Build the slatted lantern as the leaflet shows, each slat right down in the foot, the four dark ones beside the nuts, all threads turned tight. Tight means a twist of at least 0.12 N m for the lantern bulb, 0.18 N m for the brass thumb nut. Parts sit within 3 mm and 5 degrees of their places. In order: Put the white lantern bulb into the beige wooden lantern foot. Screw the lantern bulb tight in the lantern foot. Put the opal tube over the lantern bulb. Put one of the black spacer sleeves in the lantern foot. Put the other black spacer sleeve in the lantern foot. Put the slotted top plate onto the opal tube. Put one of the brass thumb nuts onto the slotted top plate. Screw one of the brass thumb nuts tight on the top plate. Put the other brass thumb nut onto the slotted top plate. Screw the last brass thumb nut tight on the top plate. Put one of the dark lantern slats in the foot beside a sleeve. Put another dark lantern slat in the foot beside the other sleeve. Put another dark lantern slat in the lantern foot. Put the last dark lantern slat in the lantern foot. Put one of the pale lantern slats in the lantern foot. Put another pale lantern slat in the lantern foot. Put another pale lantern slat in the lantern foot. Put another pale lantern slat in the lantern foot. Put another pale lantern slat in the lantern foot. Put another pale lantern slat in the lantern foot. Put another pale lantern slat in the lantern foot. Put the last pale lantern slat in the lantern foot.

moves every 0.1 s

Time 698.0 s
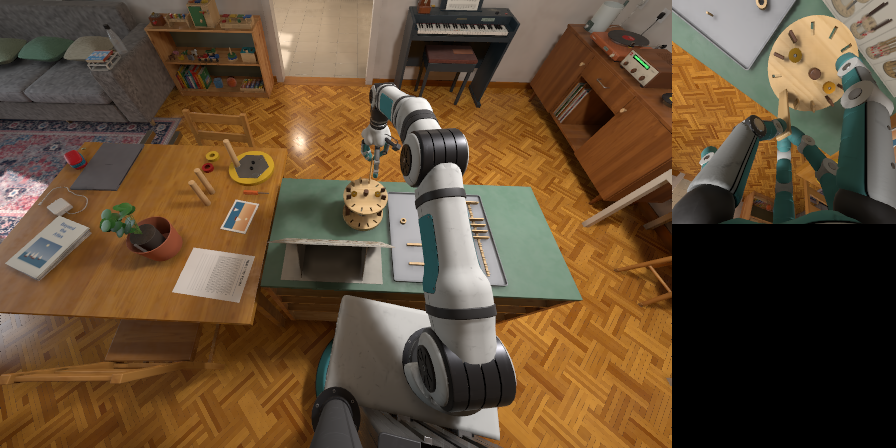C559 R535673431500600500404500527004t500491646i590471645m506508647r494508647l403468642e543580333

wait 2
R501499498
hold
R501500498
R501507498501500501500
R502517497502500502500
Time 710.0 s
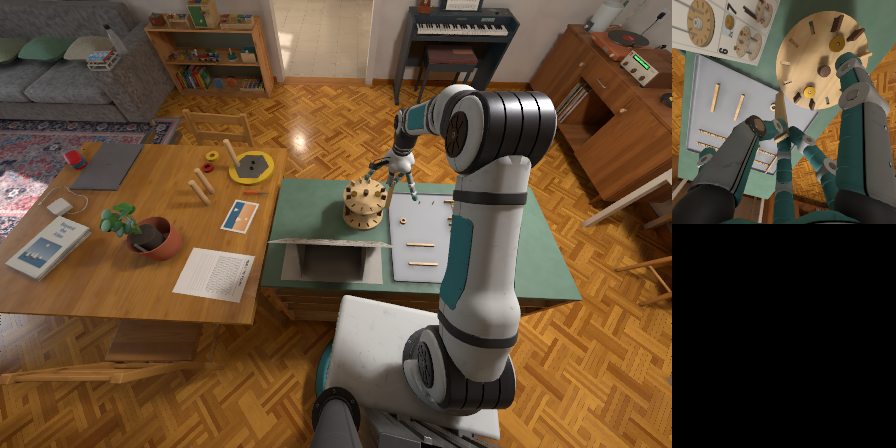C559 R550672400501600500552500586004t500491646i589471645m506509646r494508647l401468640e550552315

R498479494501507501500t500512493r506489493
R489477492501513500500
R481481493500516500500
R479491495500515500500
R486499497500510500500
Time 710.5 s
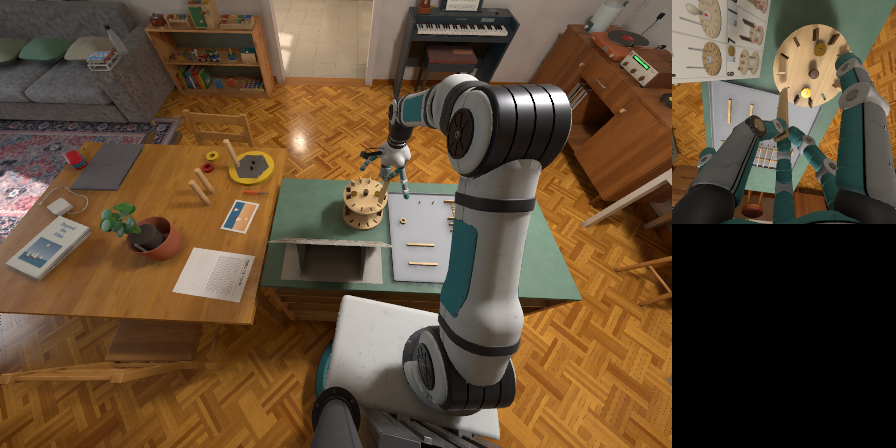C559 R543663398500600500569500572004t500491646i589471645m506508646r494508647l401468640e547547310

R494501498
R500501499500501501500
hold
hold
R501499498
hold
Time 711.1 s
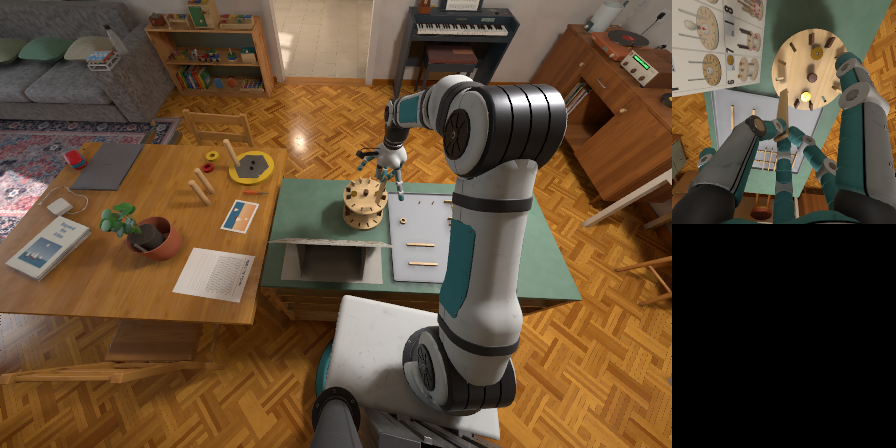C559 R541664397500600500572500569004t500491646i589471645m506508646r494508647l401468640e547547310

hold
R502500499
R503501500
R504502500
R504503500
R504503500
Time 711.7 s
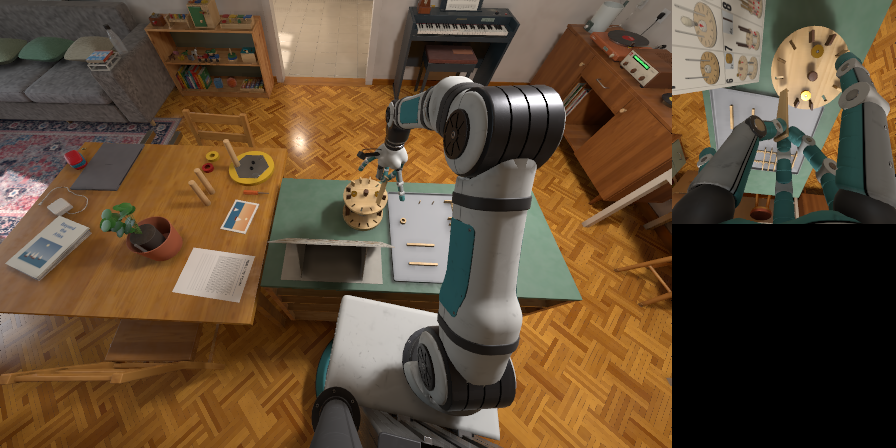C559 R543665398500600500572500570004t500491646i589471645m506508646r494508647l401468640e547548311

R504503500
R504503500
R503503500
R503503500
R502503499
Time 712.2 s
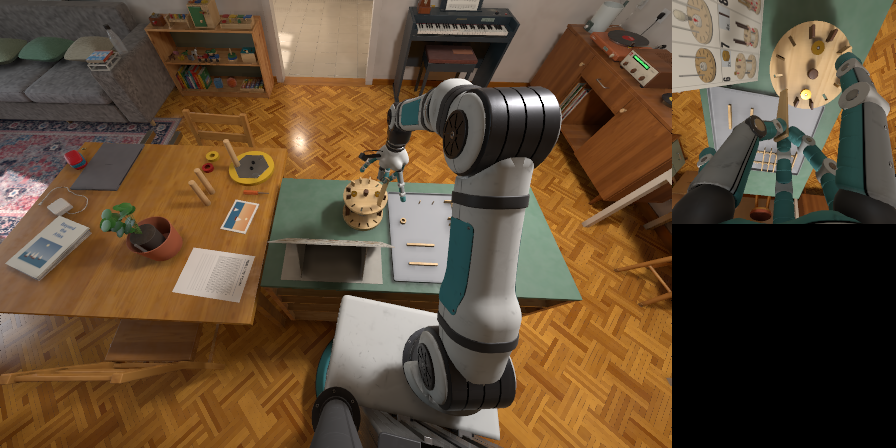C559 R544667399500600500572500569004t500491646i589471645m506508646r494508647l401468640e548549312

R501504499
R501504499
R501504499
R501504499
R500504499
